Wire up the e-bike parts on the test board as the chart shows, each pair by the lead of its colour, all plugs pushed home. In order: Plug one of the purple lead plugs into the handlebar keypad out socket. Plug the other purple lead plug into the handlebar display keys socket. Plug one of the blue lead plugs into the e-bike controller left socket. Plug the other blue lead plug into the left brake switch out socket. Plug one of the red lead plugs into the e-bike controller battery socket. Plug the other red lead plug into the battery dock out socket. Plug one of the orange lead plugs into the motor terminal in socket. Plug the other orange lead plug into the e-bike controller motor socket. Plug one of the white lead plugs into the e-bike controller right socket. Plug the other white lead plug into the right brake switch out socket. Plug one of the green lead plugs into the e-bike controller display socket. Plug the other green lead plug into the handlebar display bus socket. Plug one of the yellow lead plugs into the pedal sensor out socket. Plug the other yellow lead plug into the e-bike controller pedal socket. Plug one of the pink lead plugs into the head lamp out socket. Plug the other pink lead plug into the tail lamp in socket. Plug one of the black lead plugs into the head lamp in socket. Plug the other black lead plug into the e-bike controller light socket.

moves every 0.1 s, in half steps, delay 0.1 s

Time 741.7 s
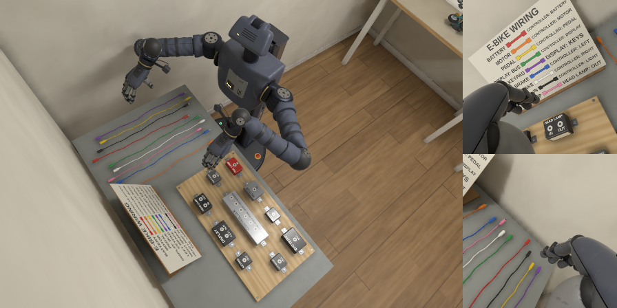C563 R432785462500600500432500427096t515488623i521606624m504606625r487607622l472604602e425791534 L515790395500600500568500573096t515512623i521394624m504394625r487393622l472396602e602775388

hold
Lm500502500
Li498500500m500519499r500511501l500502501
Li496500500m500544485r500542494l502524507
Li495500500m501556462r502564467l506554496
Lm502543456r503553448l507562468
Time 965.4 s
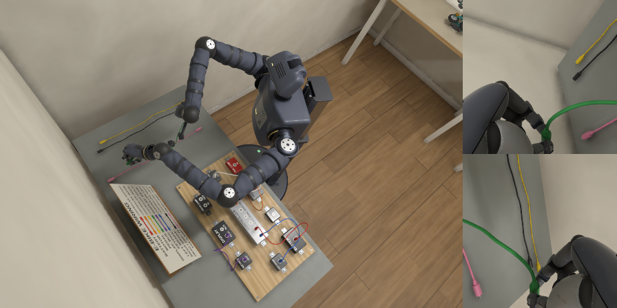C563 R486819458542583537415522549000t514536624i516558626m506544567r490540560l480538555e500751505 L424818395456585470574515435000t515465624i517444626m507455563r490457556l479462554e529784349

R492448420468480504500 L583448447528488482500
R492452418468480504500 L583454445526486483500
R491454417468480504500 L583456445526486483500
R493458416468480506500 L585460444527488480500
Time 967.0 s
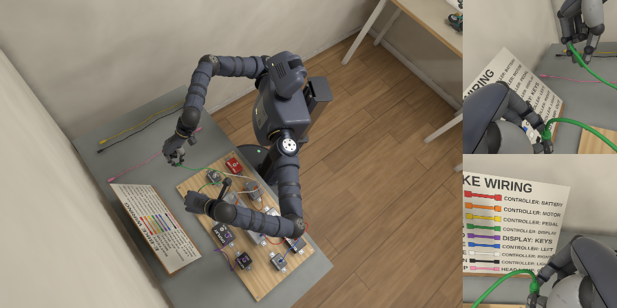C563 R478788380526591468407516468000t514536624i516558626m506544567r490540560l480538555e504755483 L501789348502593538597507478000t515465624i517444626m507455563r490457556l479462554e591784321

R496496470486494503500 L530494477508496493500
R497496486492496503500 L516496491505498496500
R499498496
hold
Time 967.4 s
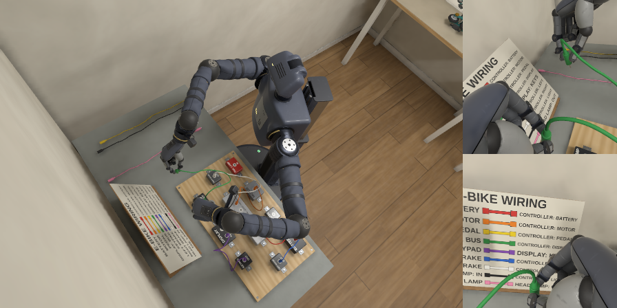C563 R478787374526589462408511462000t514536624i516558626m506544567r490540560l480538555e504758480 L506788344504590543598504481000t515465624i517444626m507455563r490457556l479462554e596785321

L500500500
B500500501
B497500509
B493500523
R506498498 L504498499 B488500540
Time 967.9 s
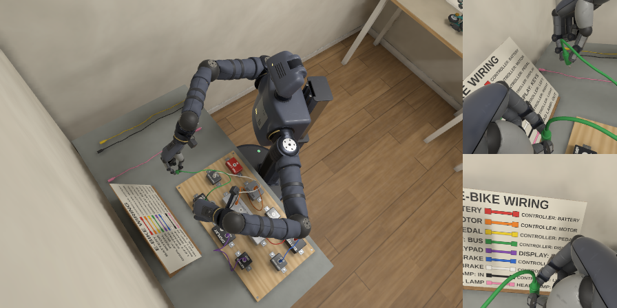C563 R478787374527589462408511462000t514536624i516558626m506544567r490540560l480538555e505758479 L507788343504590543598504482000t515465624i517444626m507455563r490457556l479462554e598785322

L509498497 B484499555
R509498497 L509498497 B480499566
B478498572
R503498501 B478498574
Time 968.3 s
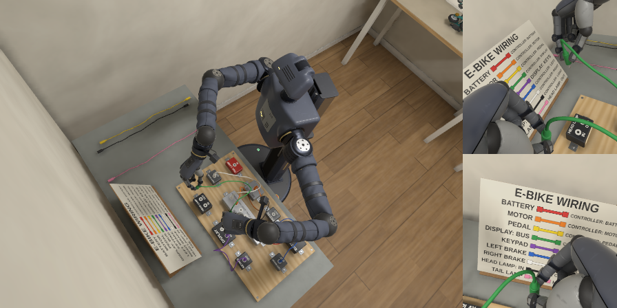C563 R503787356533589467416511447000t514536624i516558626m506544567r490540560l480538555e510758467 L536788331497590543600504498000t515465624i517444626m507455563r490457556l479462554e624785324

L501498502 B479498571
B481499562
B484499550
L495500504 B489499536
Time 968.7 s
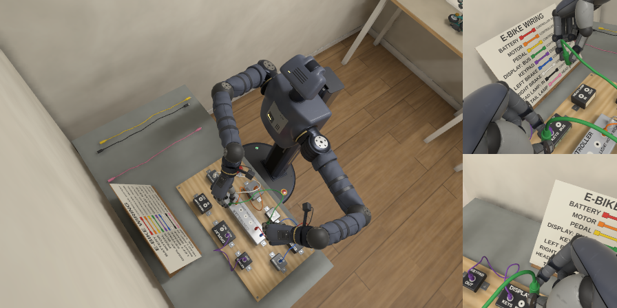C563 R531787342538589474427511433000t514536624i516558626m506544567r490540560l480538555e519758451 L568788323489590542599504516000t515465624i517444626m507455563r490457556l479462554e660785334

R492500503 L492500503 B494499519
L492500501
R490502501 L492500501
R494502502 L494500502
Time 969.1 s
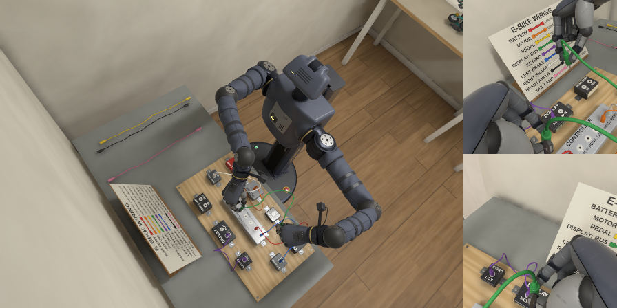C563 R542787338539589476431511428000t514536624i516558626m506544567r490540560l480538555e523758446 L581788322486590541597504523000t515465624i517444626m507455563r490457556l479462554e672785339

hold
hold
hold
hold
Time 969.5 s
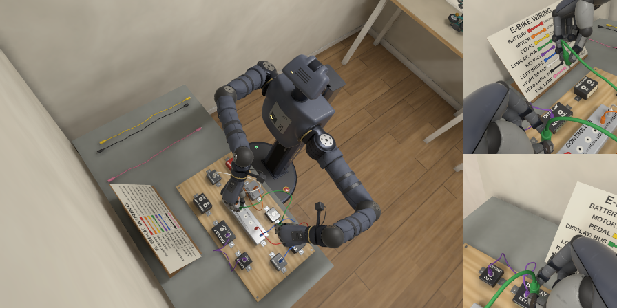C563 R541787339539589476431511428000t514536624i516558626m506544567r490540560l480538555e523758446 L580788323487590541597504523000t515465624i517444626m507455563r490457556l479462554e671785339

B500500500
hold
hold
hold
hold
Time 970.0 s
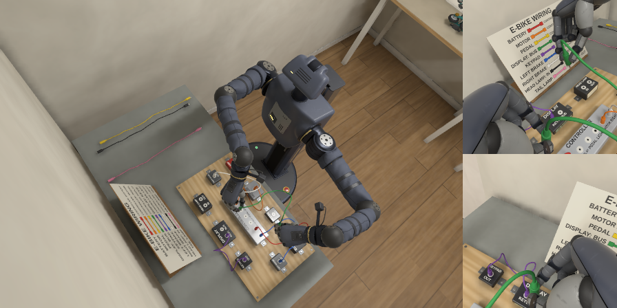C563 R541787339539589476431511428000t514536624i516558626m506544567r490540560l480538555e523758446 L580788323487590541597504523000t515465624i517444626m507455563r490457556l479462554e671785339

R492520496497498499500 L490516508502500499500
R486542490496496499500 L480536517504498501500
R477566487493496498500 L470560525508496499500
R473578484491494497500 L465574528510496499500
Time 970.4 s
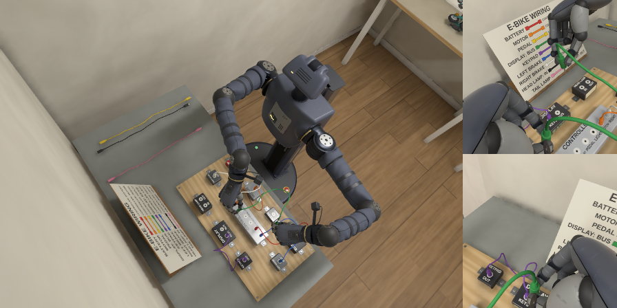C563 R540791338540588475432510427000t514536624i516558626m506544567r490540560l480538555e521761446 L578791324486589543597504523000t515465624i517444626m507455563r490457556l479462554e672785339

R472588484489494497500 L464580531510496499500
R474588485489494499500e477556508 L466580530510496499500
R477588489489492499500e481554506 L470582529510496499500
R480588490491492497500e485558505 L473584526509496501500
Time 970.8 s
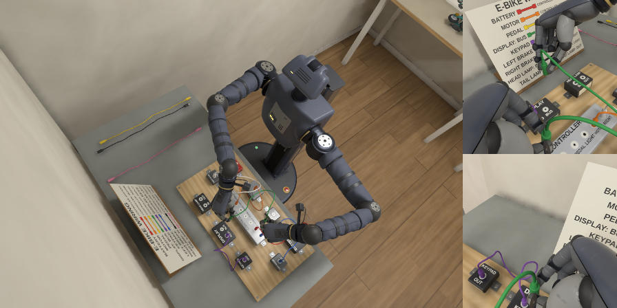C563 R534811334543585470436505423000t514536624i516558626m506544567r490540560l480538555e516774447 L570810331486586550596500526000t515465624i517444626m507455563r490457556l479462554e673786340

R480592492491494497500e488560502 L477586525509496501500
R481590494491496499500 L478584522508496499500
R486580496 L483576518
R492566501 L490564514500498500500
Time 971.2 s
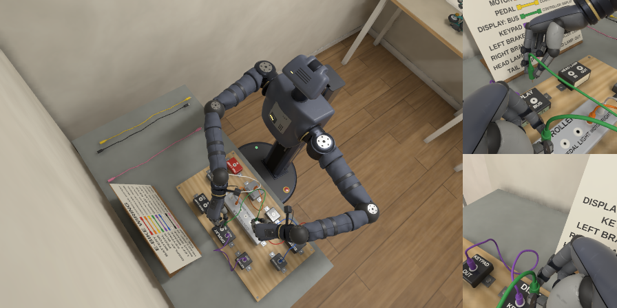C563 R530831332546583467440501420000t514536624i516558626m506544567r490540560l480538555e513786448 L564828337485582555596498529000t515465624i517444626m507455563r490457556l479462554e672787339

R499548503e502540499 L496548508
R499532503e501538504 L499532504
R498516501e501518504 L499516503
Re501502502
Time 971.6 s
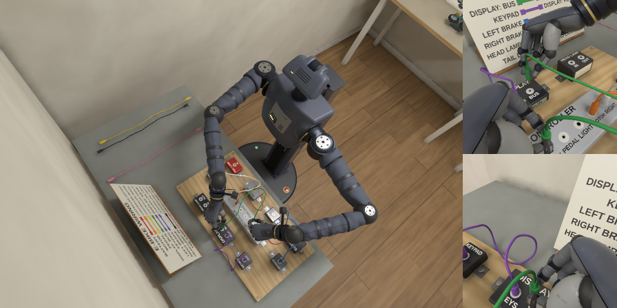C563 R529840332546583467440501420000t514536624i516558626m506544567r490540560l480538555e514795448 L564837338485583554596498529000t515465624i517444626m507455563r490457556l479462554e671788339

hold
hold
hold
R501510502498500501500 L500508500
R503520501496500501500 L501516502
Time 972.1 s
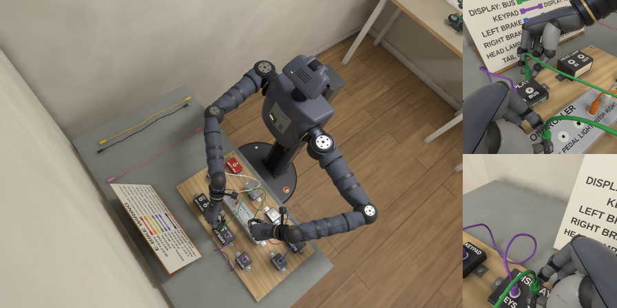C563 R529840332545583467440501420000t514536624i516558626m506544567r490540560l480538555e514795448 L563838338485583554596498529000t515465624i517444626m507455563r490457556l479462554e670788338

R503524501496500501500 L501522502
R503522501496500501500 L501522502
R501520502 L500518500
R501516502 L500514500499500498500
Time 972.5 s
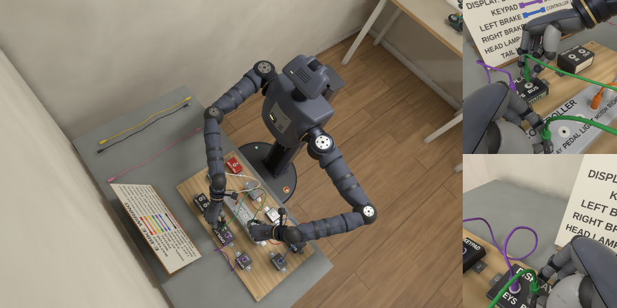C563 R530845332545582465440498420000t514536624i516558626m506544567r490540560l480538555e513798449 L564842338485583554596498529000t515465624i517444626m507455563r490457556l479462554e670789338

R500512500 L500510500
R500510500 L501510502
hold
hold
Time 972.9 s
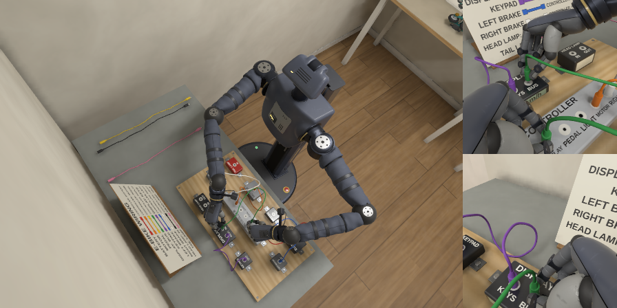C563 R529847332545582464440498420000t514537624i516558626m506544567r490540560l480538555e514800449 L563844338485583554596498530000t515465624i517444626m507455563r490457556l479462554e669789338

hold
R500512500 L502512499
R500518500 L502518499
R500522500 L500520500
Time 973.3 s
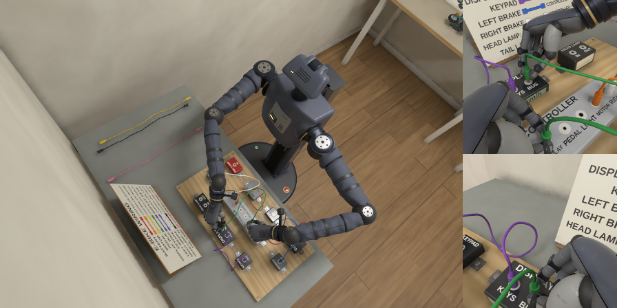C563 R529848332545582464440498420000t514537624i516558626m506544567r490540560l480538555e514800449 L564845338485583554596498530000t515465624i517444626m507455563r490457556l479462554e669789338

R500522500 L502522499
R500526500e505524503 L502524499
R500528500e506528500 L502528499
R499530498 L500528500
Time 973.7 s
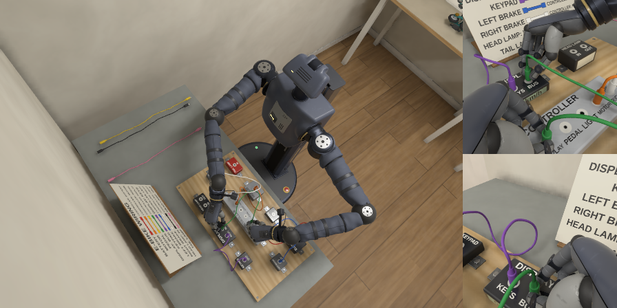C563 R530849332545582463440497420000t515537624i516558626m506544567r490540560l480538555e514802449 L563846338484583554595499530000t515465624i517444626m507455563r490457556l479462554e669789338

R501526497 L500524500
L503524501
hold
R499516498 L501516502
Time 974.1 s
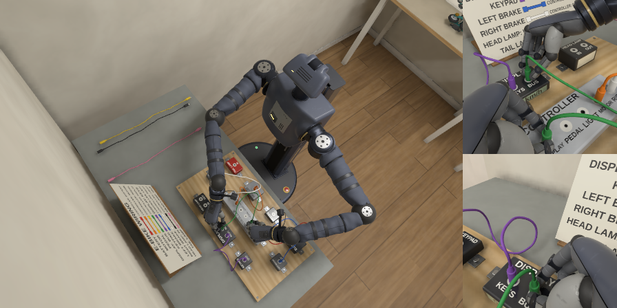C563 R529850332544582463440497420000t515537624i516558626m506544567r490540560l480538555e515804449 L563847338484583554595499530000t516465624i517444625m507455563r490457556l479462554e669789338

R499508498 L501508502
R499502498 L501502502
R500498500 L501498502
R500498500
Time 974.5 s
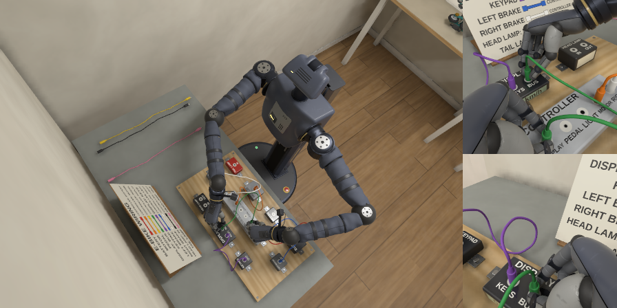C563 R529850332545582464440498420000t515537624i516558626m506544567r490540560l480538555e514804449 L563846338485583554595498530000t515465624i517444626m507455563r490457556l479462554e669789338

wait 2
Rt502513496i502487496 Lt502486496i502514495
Rt501500500i500499500 Lt501500500i500501500
Rt500499500i500501500 Lt500502500i500499500
Rt500498500i500503500 L500500500t500503500i500498500
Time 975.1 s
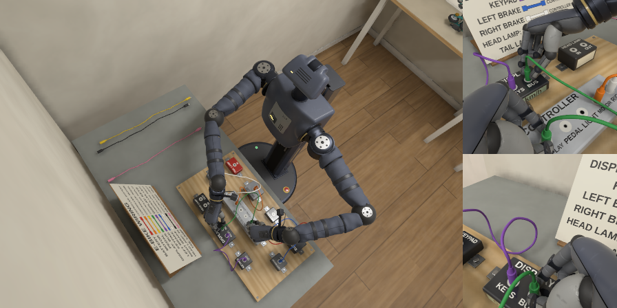C563 R529849332545582464440498420001t514535624i516559626m506544567r490540560l480538555e514804449 L564846338485583554596498530002t515466624i517443626m507455563r490457556l479462554e669789338

Rt500497499i500504499 Lt500503499i500497499
Rt500495500i499505500m500500502r500500502l500500501 Lt500505500i499493499m500500502r500501502l500500501
Rt501495500i499504500m500501503l500500502 Lt501503500m500501505r500503503l500500502
Rt501497501m500501504 Li499496500m500501504r500502506l500499504
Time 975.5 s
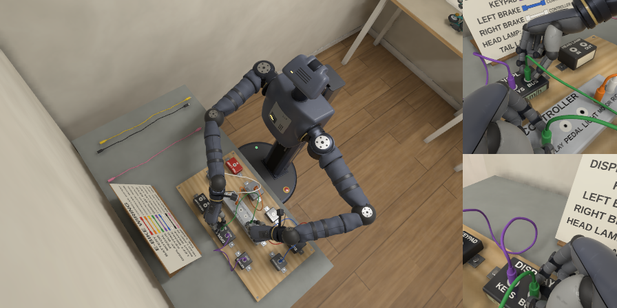C563 R529849332545582465440498420006t514532624i516563625m506544567r490540560l480538555e514804449 L564846338485583554596498529007t515470623i517439625m507455563r490457556l479462554e669789338

Rm500501503r500500502l500500502 Lm500501507r500501504
Rm500500502 Lr500500503l500499503
R499488503m500500502r500500502 L501488497t500499501m499500505r500500502
R494466506m500500502r500500502l500501501 L502468493r500500502l500500502
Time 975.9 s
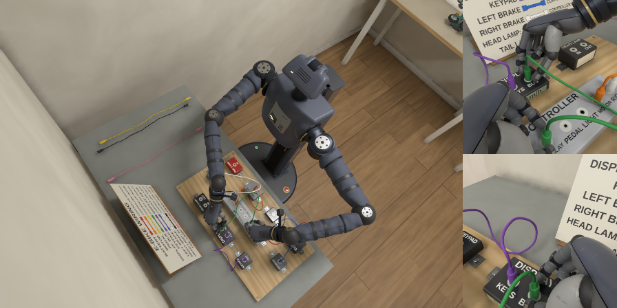C563 R529849332545582465440498420011t515529625i515565626m506544571r491540563l479538557e514804449 L564846338485583554596498529011t515471624i516435625m507457571r490459562l478461558e669789338

R488440508503502501500 L504444488498500501500m500500502r500500502
R485418511508504504500m500500502r499500502l500501501 L506424485494502500500r500500502
R484404514515508506500l500500501e492424496 L505410484487504500500r500500502
R486402515522512509500m500499501l500500501 L505406484478506499500r500500502
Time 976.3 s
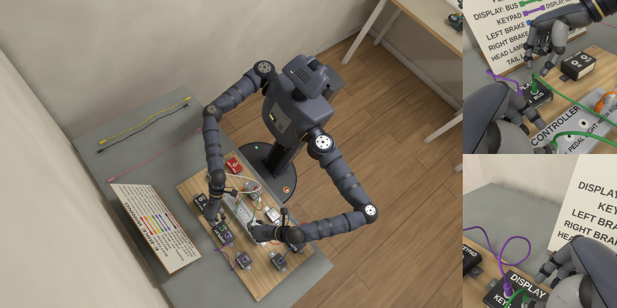C563 R527835334542584467438500421011t515529625i515565626m507544573r490540565l479539559e512797450 L564833335486585551596499529010t515471625i516435625m507457574r490460564l478461560e671788339

R487402517527514512500 L501404485474506498500
R485404520527514512500 L495404485472506499500
R484410528527514510500 L484406489472506499500
R483420537527516510500 L472408491472506497500e453484480
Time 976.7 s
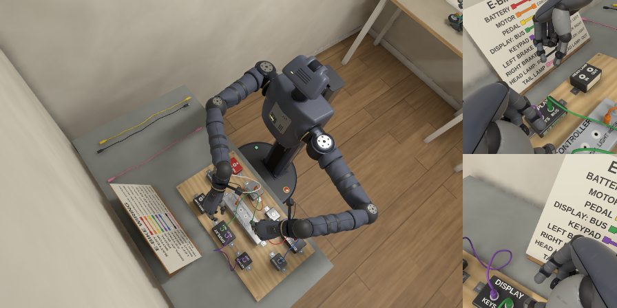C563 R524817338534591477431508428010t515529625i515565626m507543574r490540566l478539559e515779447 L565815332488592537597503525009t515471625i516435625m507457574r490460566l478461560e670787338

R484430547527516512500 L459418491472506497500e442478477
R485438556530516513500 L449432494472508499500e431474477
R485452562529516511500 L440446497470508497500e425480477
R485462568529516511500 L432456499470506497500e422480480
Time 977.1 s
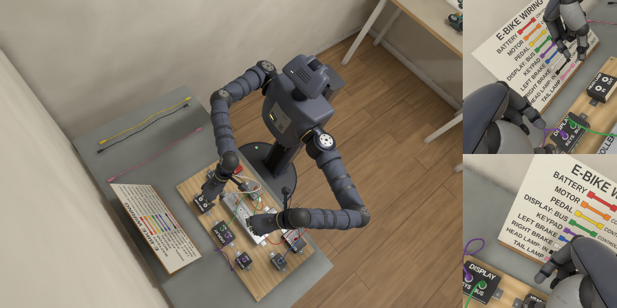C563 R520801350523597495421516441010t515529625i515565626m507543574r490540566l478539559e519766447 L555797329491598515598506518009t515471625i516435625m507457574r490460566l478461560e658783333

R483476575529516511500 L425476502470506499500e425482485
R484490579529516511500 L422500505470506499500e431488489
R487498574527514512500 L429516507472506499500e439492493
R490498565525512511500 L437520506477506499500e448494496
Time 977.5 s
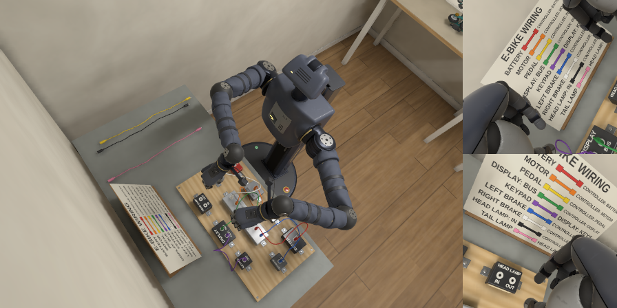C563 R517796367515598513413520455010t515529625i515565626m507543574r490540566l478539559e518758450 L539793328492600494599508512009t515471625i516435625m507457574r490460566l478461560e642779330

R494500552520510508500 L451516504481504500500
R496500537515508506500 L465508503485502501500
R497500522 L478502503492502501500
R499502511504502501500
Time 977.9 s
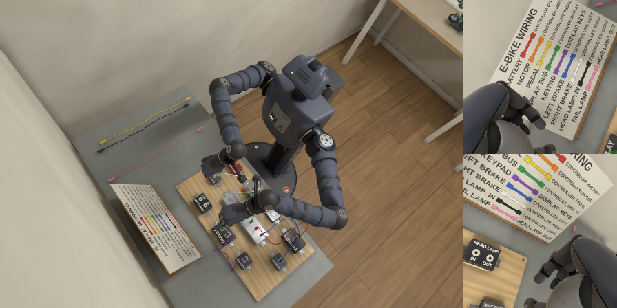C563 R515796377511596524409520463010t515529625i515565626m507543574r490540566l478539559e517755454 L530796329493598482599509509009t515471625i516435625m507457574r490460566l478461560e632778329

L498502501498500501500
hold
L502500499
R500500500
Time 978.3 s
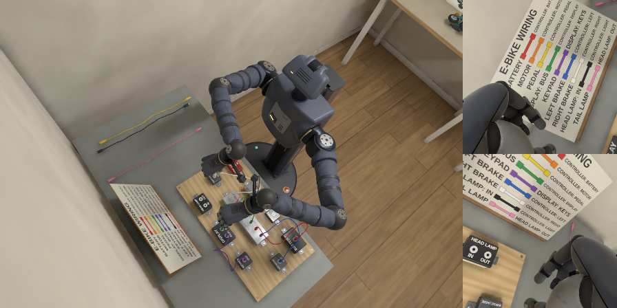C563 R515796378511596525409520464010t515529625i515565626m507543574r490540566l478539559e517755454 L529796329492598480599510508009t515471625i516435625m507457574r490460566l478461560e631778329

hold
B501500494
B504500484
B506500471
L493500504 B509500460
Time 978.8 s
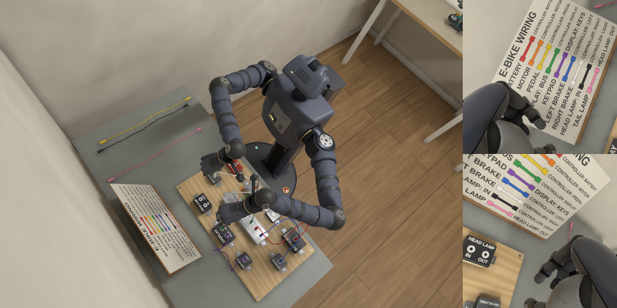C563 R514796379511596525409520465010t515529625i515565626m507543574r490540566l478539559e516755455 L528796329492598481599510507009t515471625i516435625m507457574r490460566l478461560e628778329

R495500504 B511499450
L495500504 B513499441
R497500503 B515499434
B516499428
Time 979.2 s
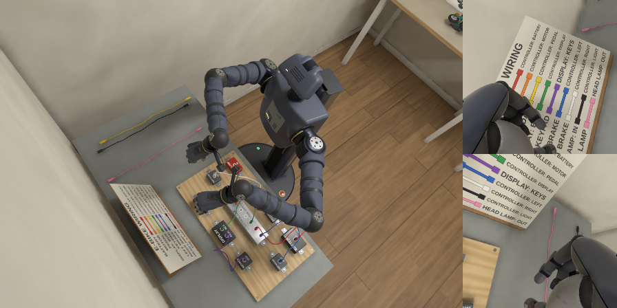C563 R497796393515596523404520479010t515529625i515565626m507543574r490540566l478539559e511755468 L503796342489598482599510492009t515471625i516435625m507457574r490460566l478461560e604778327

B517499424
B517499421
B518499421
B518499421
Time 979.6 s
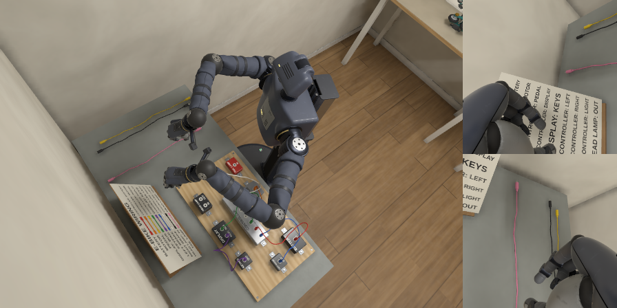C563 R477796418520596519402520501010t515529625i515565626m507543574r490540566l478539559e507755488 L471796368486598485595509470009t515471625i516435625m507457574r490460566l478461560e566778330

L501498502 B517499424
B515499429
B514499436
B513499444
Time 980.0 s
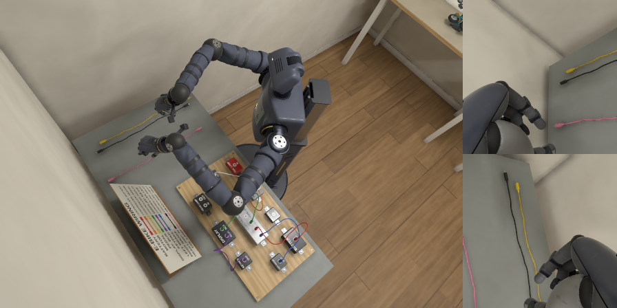C563 R462796448524596514405520523010t515529625i515565626m507543574r490540566l478539559e508755509 L445796400483598488586509450009t515471625i516435625m507457574r490460566l478461560e530778342

B511499453
L501500497 B508499464
L503500497 B505500475
R505498496 B503500487
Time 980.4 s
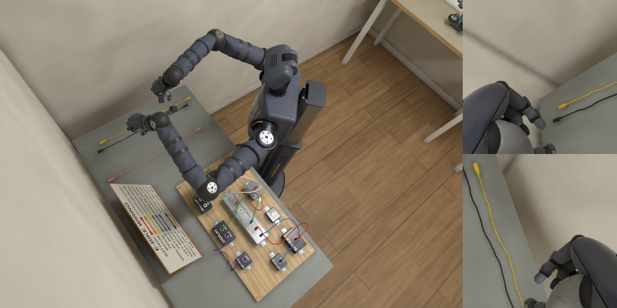C563 R457796469526596510409520536010t515529625i515565626m507543574r490540566l478539559e511755522 L433796423481598491578509438009t515471625i516435625m507457574r490460566l478461560e508778353

R504498494 L504498494
hold
hold
hold
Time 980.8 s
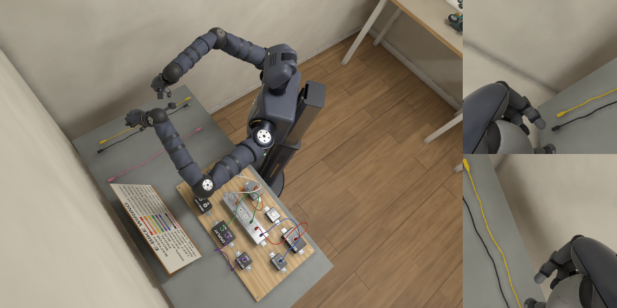C563 R457796471526596510410520539010t515529625i515565626m507543574r490540566l478539559e511755524 L432796427481598492576509436009t515471625i516435625m507457574r490460566l478461560e505778355

hold
hold
hold
R506512513508504497500 L483512506495502504500
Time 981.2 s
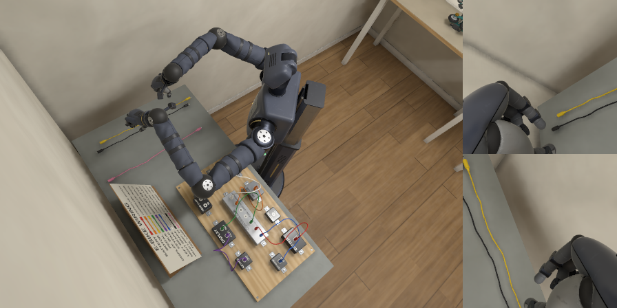C563 R456796471526596510410520539010t515529625i515565626m507543574r490540566l478539559e511755524 L432796427481598492576509436009t515471625i516435625m507457574r490460566l478461560e505778355

R515528531513508496500 L465526514489504510500
R520546548517508494500 L444544523482506516500
R525556561522508495500 L429556526477508520500
R528562566525508494500 L423562530476508523500
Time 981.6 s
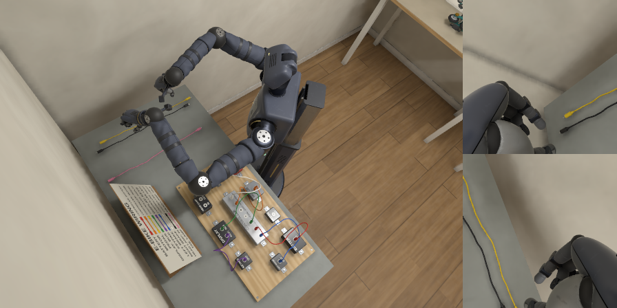C563 R460803479529594518413518545010t515529625i515565626m507543574r490540566l478539559e511757527 L423802429472595483573510433009t515471625i516435625m507457574r490460566l478461560e501779359

R530564564525508494500e500504525 L425564527474508523500
R530566559525510494500e508482510 L426566525475508525500
R530566559524510496500e508480506 L425568523475508525500
R530568559520504502500e505496522 L427570522475510525500
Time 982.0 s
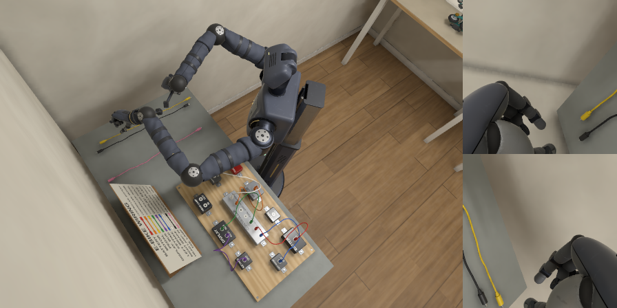C563 R467817493535588533417513554010t515529625i515565626m507543574r490540566l478539559e511757532 L406816434456584469568508427009t515470625i516435625m507457574r490460566l478461560e494784368

R528568560515496506500e502510537 L429572522474510523500
R530572558515498506500e497520530 L431576521476508523500
R528574552518504503500e492528513 L435578520477508525500
R524570540522512497500 L443576513478508522500
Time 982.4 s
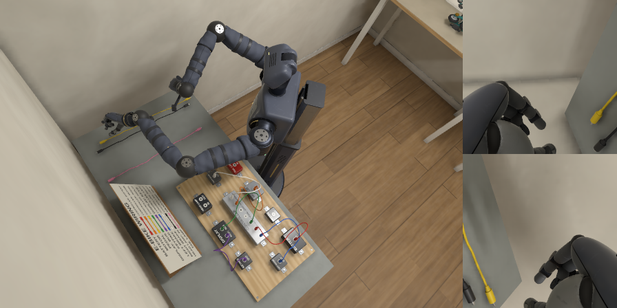C563 R473832506532584544416503555010t515529625i515565626m507543574r490540566l478539559e512758538 L390831439441569458562505422009t515470625i516435625m507457574r490460566l478461560e488791380

R517562532525518492500 L454568507483508518500
R509548522523522488500e480556473 L470548504489506512500
R504532513520524485500e482560472 L484532501494502506500
R504524507520524483500 L490520501
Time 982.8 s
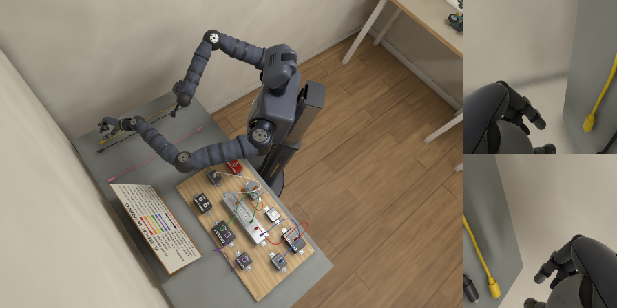C563 R476843512542575551423499564010t515529625i515565626m507543574r490540566l478539559e508768535 L382843440433558454558502419009t515470625i516435625m507457574r490460566l478461560e485799389

R504522505520524483500e490534451 L491520499
R502520506518522485500e494518443 L491520499
R501518504515518487500e498510450 L493520498
R501518504509512491500e498514463 L496518499
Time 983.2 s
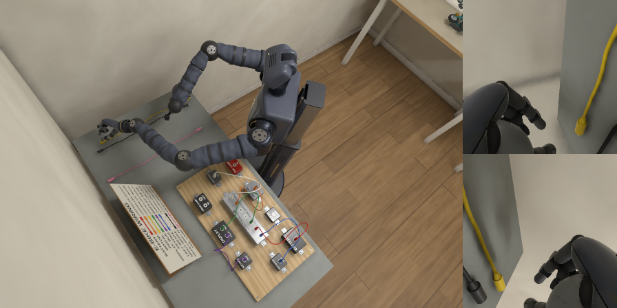C563 R478848514561560552437497578010t515529625i515565626m507543574r490540566l478539559e506776525 L379848440432556453558502419009t515470625i516435625m507457574r490460566l478461560e485802392

R501516504505508496500e499512477 L496516499
R503510503504504499500
L499502498
R500500500500500500500
